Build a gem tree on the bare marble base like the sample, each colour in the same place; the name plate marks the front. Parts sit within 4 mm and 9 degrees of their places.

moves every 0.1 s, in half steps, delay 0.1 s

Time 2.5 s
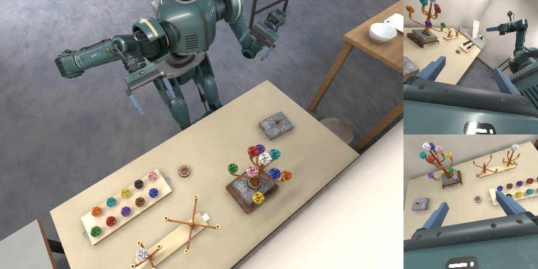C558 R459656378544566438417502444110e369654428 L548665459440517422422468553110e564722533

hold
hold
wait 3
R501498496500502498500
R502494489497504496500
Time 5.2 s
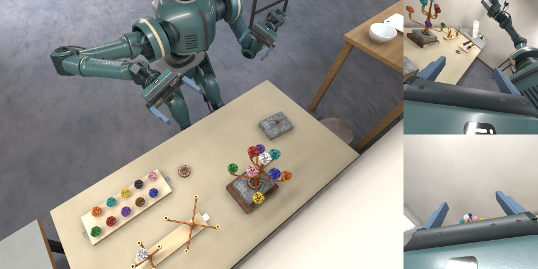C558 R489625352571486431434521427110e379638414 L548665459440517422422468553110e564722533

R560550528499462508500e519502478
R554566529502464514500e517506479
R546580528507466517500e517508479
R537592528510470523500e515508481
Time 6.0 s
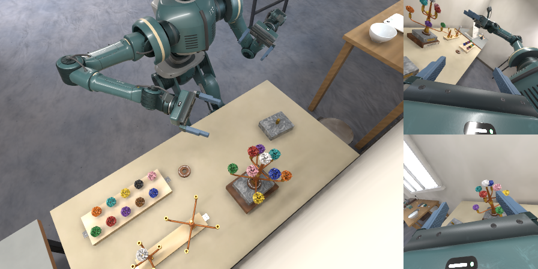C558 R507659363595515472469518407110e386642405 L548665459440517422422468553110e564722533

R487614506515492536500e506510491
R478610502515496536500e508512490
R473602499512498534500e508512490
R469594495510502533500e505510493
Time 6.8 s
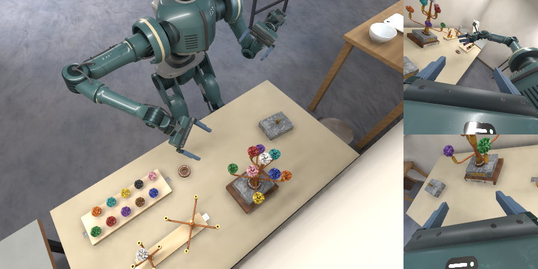C558 R497701363577560481462519409110e388647402 L548665459440517422422468553110e564722533

R470546491503506520500e502506498
R474538492503506516500e502504498
R479528494502504512500e498502500
R485518497501504508500e500502500
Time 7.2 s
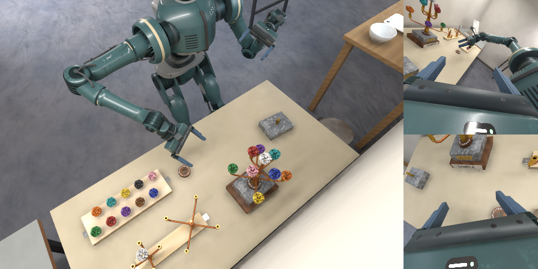C558 R490710362568571480456516412110e388648402 L548665459440517422422468553110e564722533

R494510499
hold
R500500500
hold
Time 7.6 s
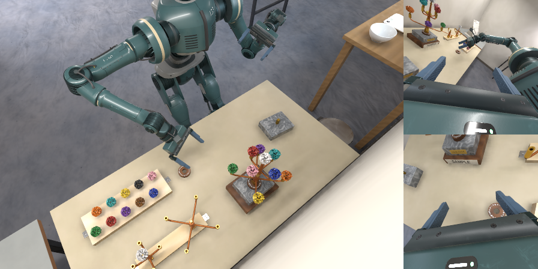C558 R489712361566573479455516412110e388648402 L548665459440517422422468553110e564722533

hold
R486500513496504499464 L523502492501502494460
R473502529491510497500e448636560 L547504481502504487500
R457502542487520496500e445660593 L572506471503506483500
R440502539483526497500e459636611 L591510464504506479500
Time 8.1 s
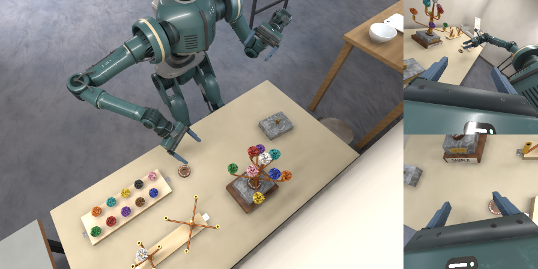C558 R484712367565570470448512415088e379671414 L557666455439523424421473555091e570718530

R449502499481530497500e481600587 L601512462504506475500
R470506455481530497500 L603510460504506475500
R487520429483526497500 L604510457504506475500
R495534426485522497500 L603512460504508475500e557436480
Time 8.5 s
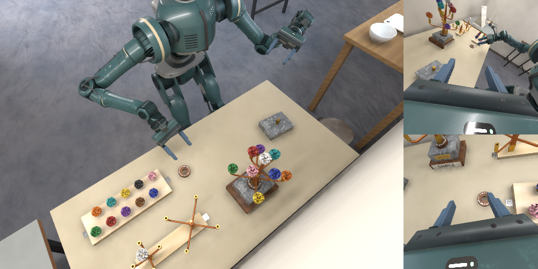C558 R476714360558563448432502427074e379686425 L578668446440535428421486559070e583707524

R499536449491514497500 L601510462504508475500e556430484
R502534479 L597508463504506477500e545432480
R501522496498500500500 L576506470503504481500e534442486
R500510498 L551506481502502487500e524458498
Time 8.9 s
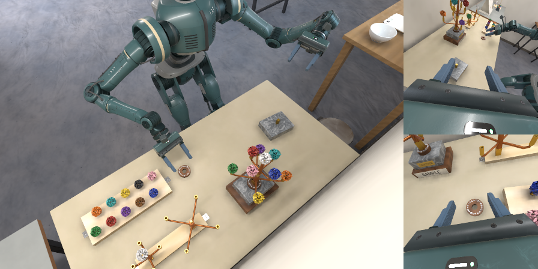C558 R476720353555560442427500431074e381691424 L598670438443546432423497564070e593693520

L527504491501500492500e515476503
L511502494
hold
hold
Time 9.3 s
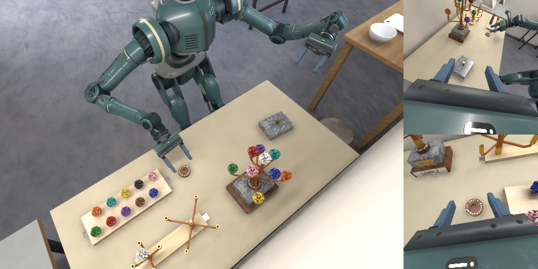C558 R476721353555560442427500431074e381691424 L602670437444548433423500564070e594689520

hold
hold
R502518500
R504536497
R503544493
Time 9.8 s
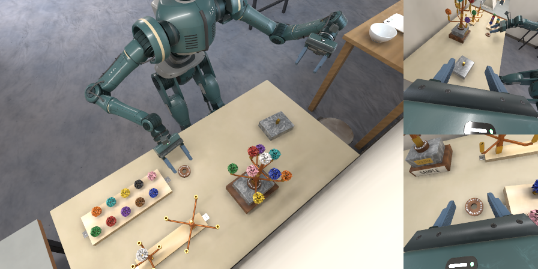C558 R476724353555560442427500431074e382693425 L601670437444548432423500564070e594690520

R505542493
R505538495
R503530495
R502518498
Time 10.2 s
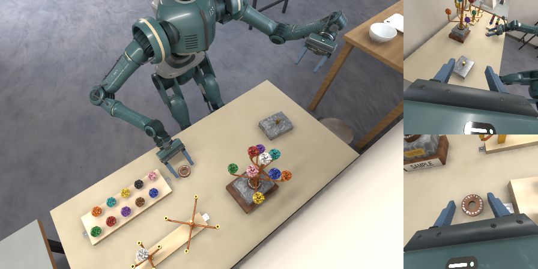C558 R477732352555560442427500431074e385697426 L601670437444548433423500564070e594690520

hold
R500500500
R500502500500502500467
hold
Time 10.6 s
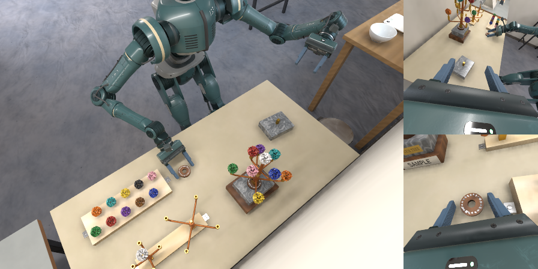C558 R477733351555560441427500432072e385698426 L601670437444548433423500564070e594690520

hold
hold
hold
hold
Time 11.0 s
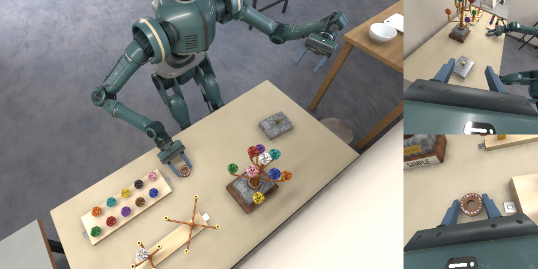C558 R477734351554560441427500432052e385698426 L601670437444548433423500564070e594690520

R500498500
R500494500
R500486500
R500478500
R502470502500498500500e492478487
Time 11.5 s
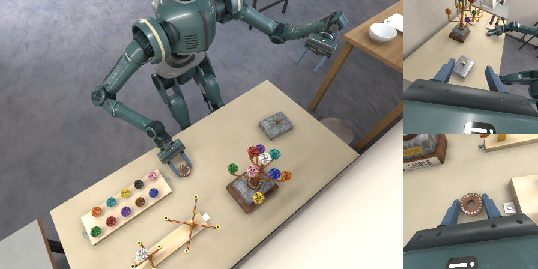C558 R477731351555560441427500432052e385697426 L601670437444548433423500564070e594690520

R521460513500494500500e498476478
R545454523500488500500
R567458535500484500500
R583466542502480500500
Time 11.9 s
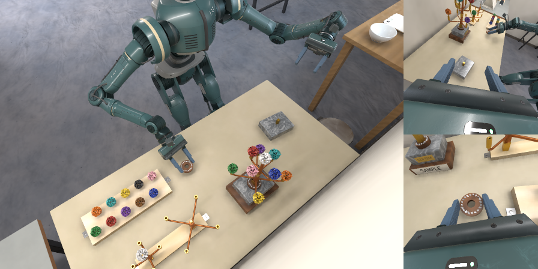C558 R484723355558560444431500428052e387694420 L601670437444548433423500564070e594689520

R590474547502478498500
R590478549500476498500
R590482551500476500500
R590484551500476500500
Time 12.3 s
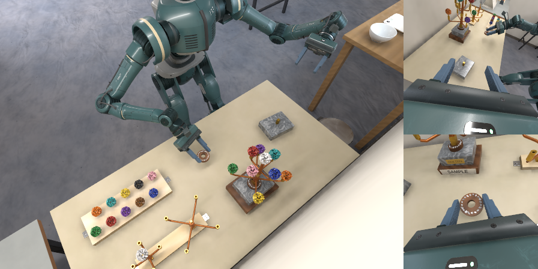C558 R503717365566560455444500417052e398700413 L601670437444548433423500564070e594689520

R592486551500476500500
R592486551500476500500
R590486549500478500500
R590486549502478500500
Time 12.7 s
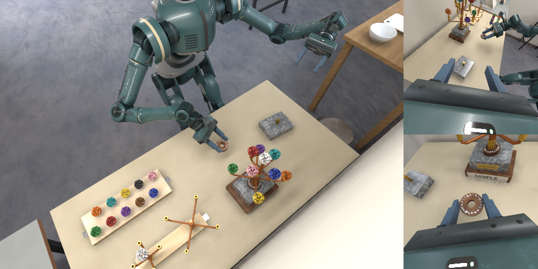C558 R522714375573560467459500409052e415706408 L601670437444548433423500564070e594689520

R590486551502476498500
R590486551500476498500
R588488549500478500500
R588486549500478500500
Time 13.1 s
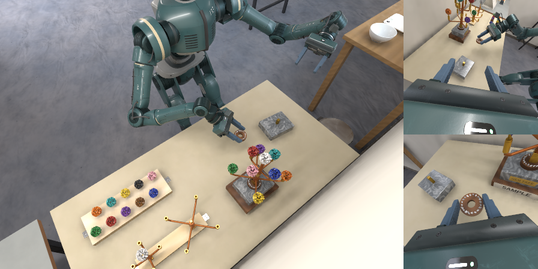C558 R542712386578560480475500403052e433708405 L601670437444548433423500564070e594689520

R590488551500476500500
R590490551500476500500
R588492551500478500500
R588494549500478498500
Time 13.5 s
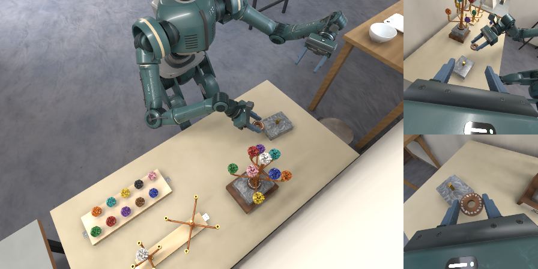C558 R562709396580560493492500400052e452707404 L601670437444548433423500564070e594689520

R586500548500478498500
R577506545500480500500
R550514532502486500500
R525518514
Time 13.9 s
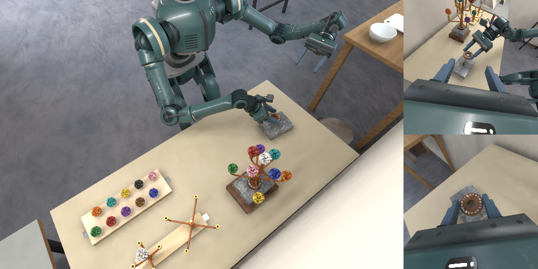C558 R579710406580560506507500400052e466704406 L602670437444548433423500564070e594689520

R509518503500498500500
R504512501
hold
R500502500
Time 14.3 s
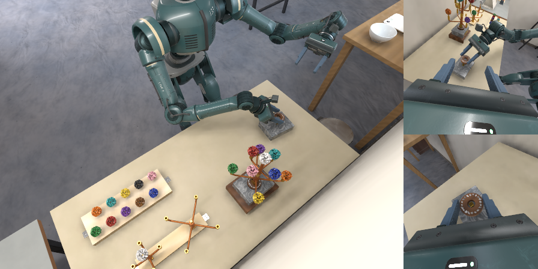C558 R582713407580560507509500400052e467704407 L601670437444548433423500564070e594689520

hold
hold
R507502503
R511506506
R511508504
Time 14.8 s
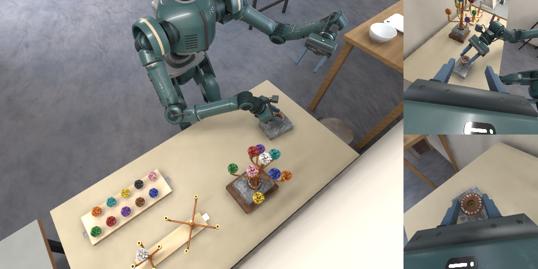C558 R582714407580560507509500400052e468705408 L601670437444548433423500564070e594690520

R506508501
R502512502
R500516502
R498518500
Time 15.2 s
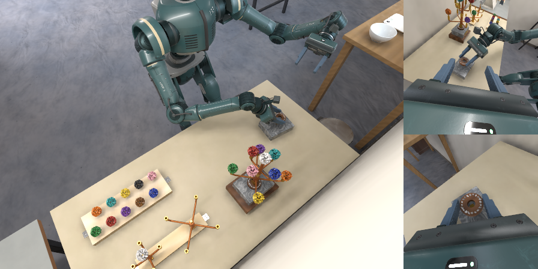C558 R584716408580560507509500400052e468705408 L601670437444548433423500564070e594690520

R498516500
R500514500
R500510500
hold
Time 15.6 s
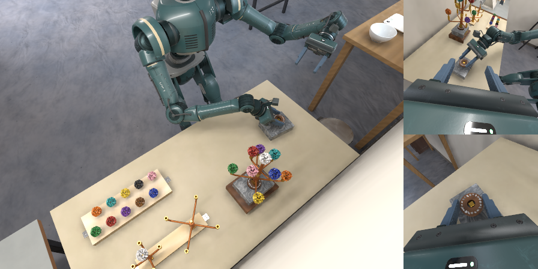C558 R584719408580560507509500400052e468706409 L601670437444548433423500564070e594689520

hold
hold
R500510500
R500520500
R500524500
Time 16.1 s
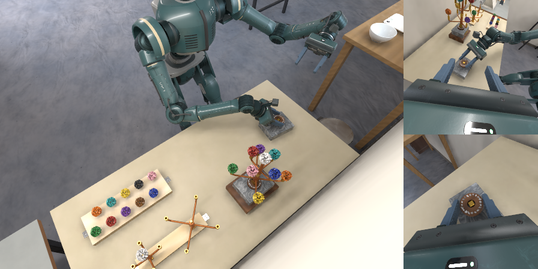C558 R583721408580560507509500400052e467707410 L601670437444548433423500564070e594690520

R500520500
R500514500
R500508500500500500514
hold
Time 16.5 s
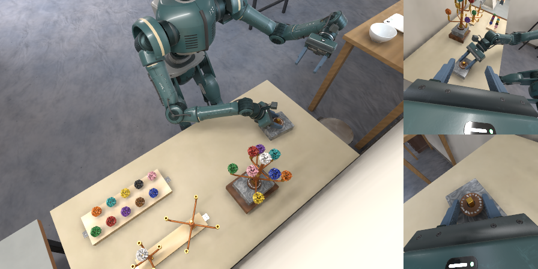C558 R584725408580560507509500400052e467708410 L601670437444548433423500564070e594689520

hold
hold
hold
hold
hold
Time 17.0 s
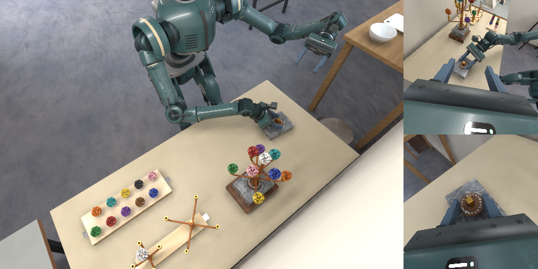C558 R584725408580560507509500400063e467708410 L601670437444548433423500564070e594690520

hold
R500498500
R496492499
R491482497
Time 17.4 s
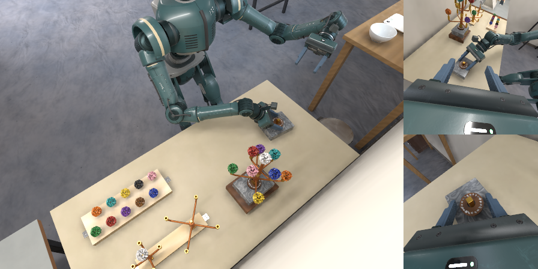C558 R583724408580560507509500400066e466708410 L601670437444548433423500564070e594690520

R486470499
R479460496
R465456486500504500500
R448458473500510500468
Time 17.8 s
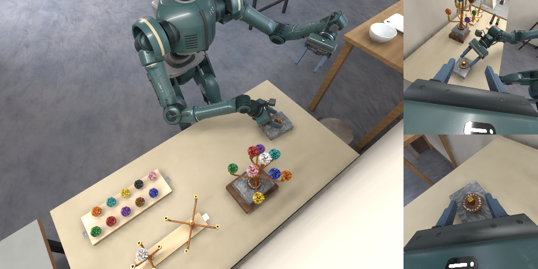C558 R578716406580560506508500400066e463706407 L602670437444548432423500564070e594689520

R432464459502518502500
R422468447502524502500
R417474442500526502500
R416480440500526502500
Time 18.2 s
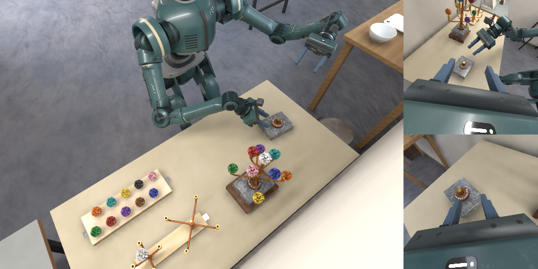C558 R562709396579560494492501400036e450706403 L601670437444548433423500564070e594690520

R416484438500528502500
R416486438501528504500e436498495
R417486435503528504500
R419486433502528502500
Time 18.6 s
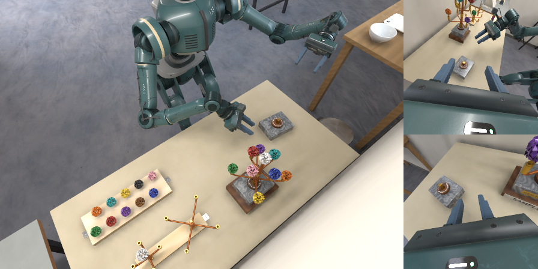C558 R543706383575562479471502404034e435705402 L601670437444548432423500564070e594690520

R421486431500528502500
R422486428500528502500
R424486424501528504500
R425486422501530504500
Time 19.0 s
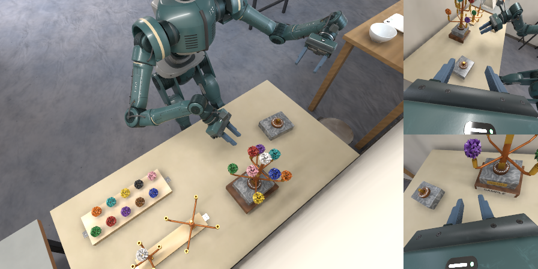C558 R526703368568563464452502412034e423701401 L601670437444548432423500564070e594690520

R429488421500530502500
R433488418502528502500
R434486416502528502500
R436486414501530504500
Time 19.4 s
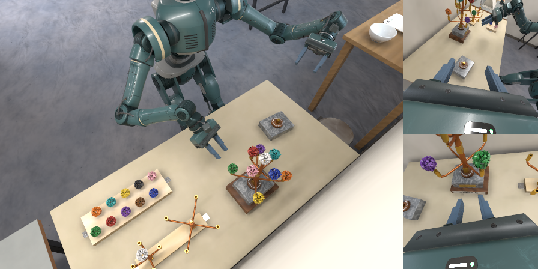C558 R511700351559565451434502425034e415697400 L601670437444548432423500564070e594690520

R440486411501530504500
R442486411500528502500
R444488410500528502500
R445488408500528502500
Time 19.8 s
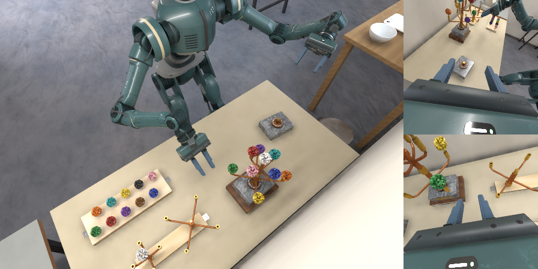C558 R498697332546566440420501440034e414693398 L601670437444548432423500564070e594690520

R445490408500528502500
R447494410500528502500
R452504411500526502500
R459514418501522504500
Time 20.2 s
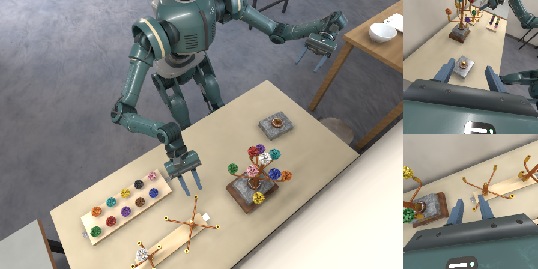C558 R486696312532567433409501458034e417689394 L601670437444548432423500564070e594690520

R475522441500514502500
R492526469
R502520487498502500500
R501510496
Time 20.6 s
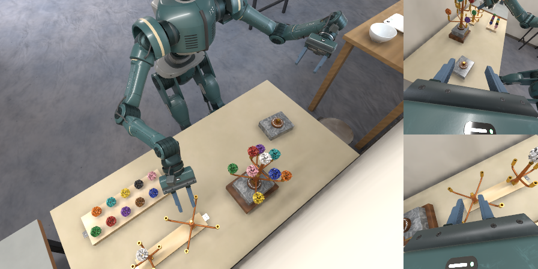C558 R483700303527568431407500464034e421689393 L601670437444548433423500564070e594690520

hold
hold
hold
R505518491
R507536483
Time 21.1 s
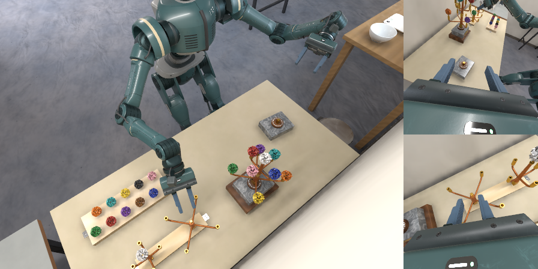C558 R483701303527567431407500464034e421690393 L601670437444548433423500564070e594689520

R510546476 L500500500
R510548476
R508546476
R509540480
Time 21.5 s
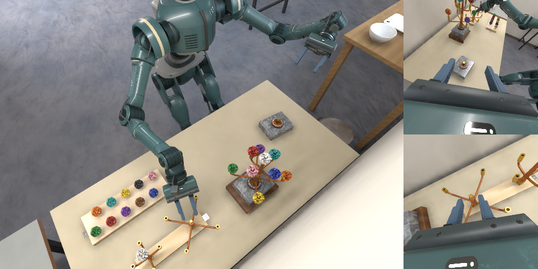C558 R485711298527567431407500464034e426692393 L601670437444548433423500564070e594689520

R507532483
R508526486
R503516491
R501508496
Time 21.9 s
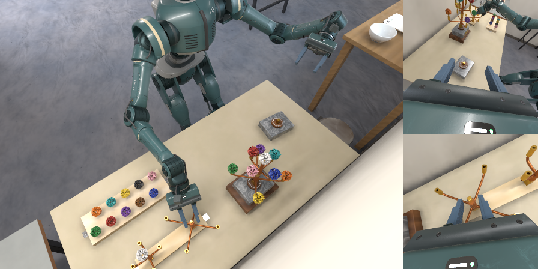C558 R486717294527567431407500464034e429692393 L601670437444548433423500564070e594690520

hold
hold
R500500500500500500474
hold
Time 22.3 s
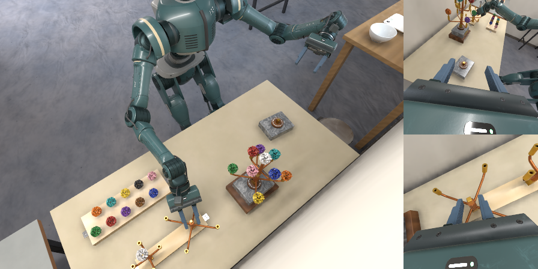C558 R486718294527567431407500464033e430692393 L601670437444548433423500564070e594690520

hold
hold
R500498500
R500490500
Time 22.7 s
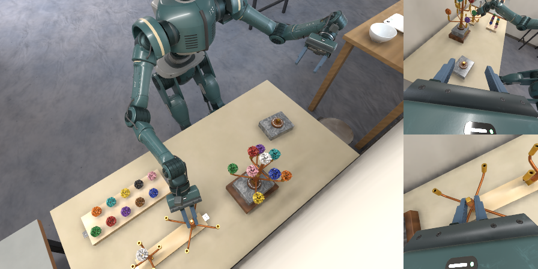C558 R486718294527567431407500464018e430692393 L601670437444548433423500564070e594689520

R500476500
R500456500e503492495
R499444504
R503442526502496500500
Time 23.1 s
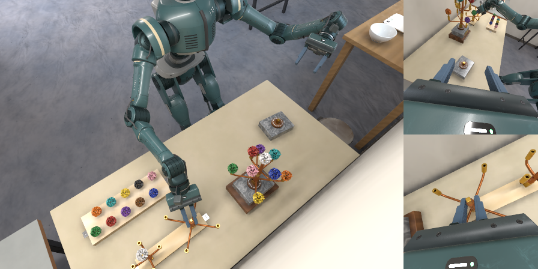C558 R486712294527567431407500464018e430691392 L601670437444548433423500564070e594689520

R503444550502490502500
R503448573502486502500
R504452589504484501500
R503456597505482503500
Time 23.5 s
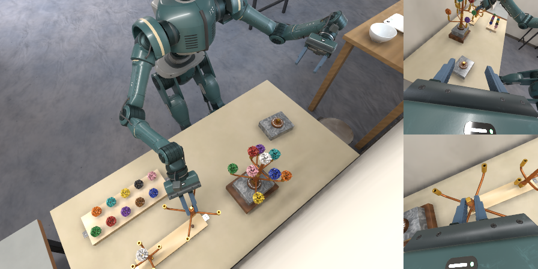C558 R487700306531569434410500457018e421690393 L601670437444548433423500564070e594689520

R503458599505480503500
R506462601504480501500
R510464600504480501500
R518468600504478501500
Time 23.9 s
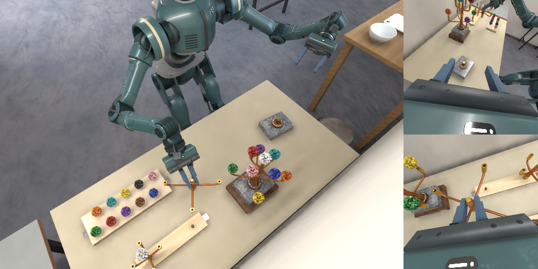C558 R488692327539571441417500445018e411688396 L601670437444548433423500564070e594689520

R528472601502474502500
R542480598502472500500e500506502
R554486596502470498500e516514499
R563492590499468496500
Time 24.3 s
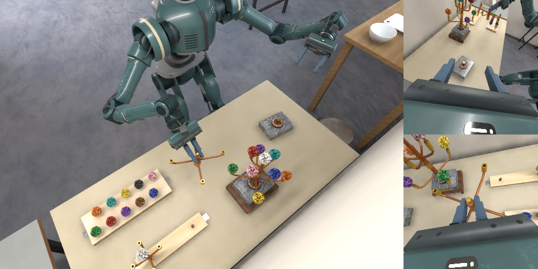C558 R496686348548572450428500430018e410688396 L601670437444548433423500564070e594690520

R570494585497468496500
R577500580499468496500
R581504577499468496500
R582504573497468494500
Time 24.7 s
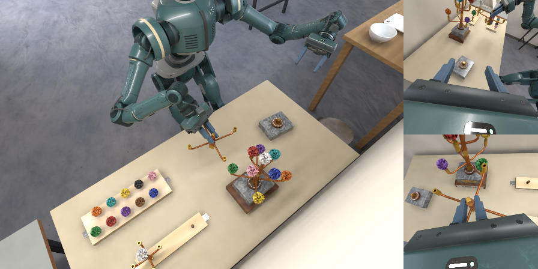C558 R511686366560570463447501415018e419692395 L601670437444548433423500564070e594690520

R583504569497468494500
R587504566499470496500
R588506564500470498500
R590506559500470498500
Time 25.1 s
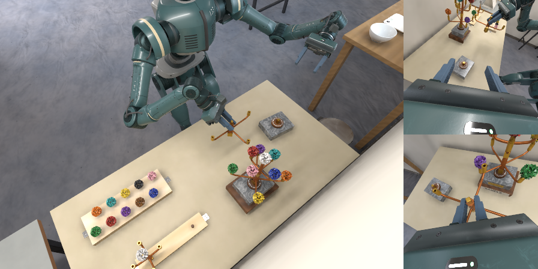C558 R530687381569568477468500405018e434695394 L601670437444548433423500564070e594690520

R591506555500470498500e579514508
R593506553500472498500
R592506551500472498500
R592508549500472498500
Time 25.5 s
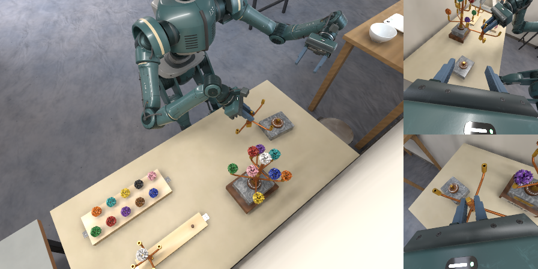C558 R550689392573568492489500401018e452696395 L601670437444548433423500564070e594690520

R594510546500472500500
R594514546500474500500
R591516545500474500500
R585526542500476500500
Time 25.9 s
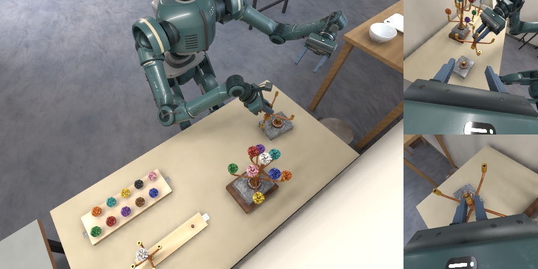C558 R571692402573568507510500400018e468693399 L601670437444548433423500564070e594690520

R573536536500478500500
R545538523500486498500
R514530508
R498522498
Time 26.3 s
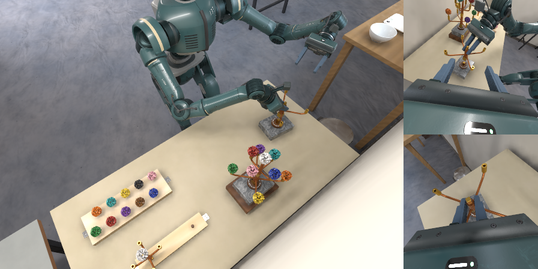C558 R584699408572568517523499403018e476693403 L602670437444548433423500564070e594690520

R497512496
R500508498
hold
hold
